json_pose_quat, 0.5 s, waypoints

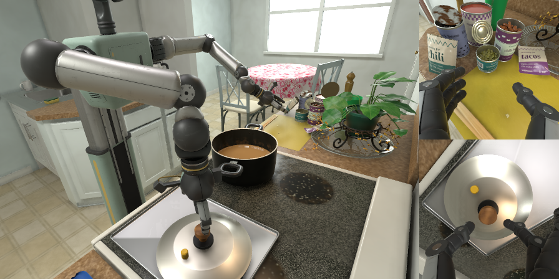R 622 -386 111, 1 0 -100, -65 76 -1, 50, tips 0 -34 145, 23 102 129, 0 33 147, -23 101 131. L 661 532 82, 73 37 -58, 44 -90 -2, 82, tips 0 51 145, 23 -49 147, 0 -49 147, -23 -49 147. Base. Camera 850 -762 550, -40 80 -45, 91 42 -6
{"right": {"position": [0.622, -0.386, 0.111], "rotation": [0.004, -0.348, 0.938, -0.001], "gripper": 0.050, "thumb": [0.000, -0.034, 0.145], "index": [0.023, 0.102, 0.129], "middle": [0.000, 0.033, 0.147], "ring": [-0.023, 0.101, 0.131]}, "left": {"position": [0.661, 0.532, 0.082], "rotation": [0.110, -0.866, -0.197, -0.446], "gripper": 0.082, "thumb": [0.000, 0.051, 0.145], "index": [0.023, -0.049, 0.147], "middle": [0.000, -0.049, 0.147], "ring": [-0.023, -0.049, 0.147]}, "base": [0.000, 0.000, 0.000]}

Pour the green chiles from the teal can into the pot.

{"right": {"gripper": 0.051, "thumb": [0.000, -0.035, 0.145], "ring": [-0.023, 0.103, 0.129]}, "left": {"position": [0.670, 0.543, 0.080], "rotation": [0.109, -0.857, -0.204, -0.460], "index": [0.023, -0.050, 0.147], "middle": [0.000, -0.050, 0.147], "ring": [-0.023, -0.050, 0.147]}}
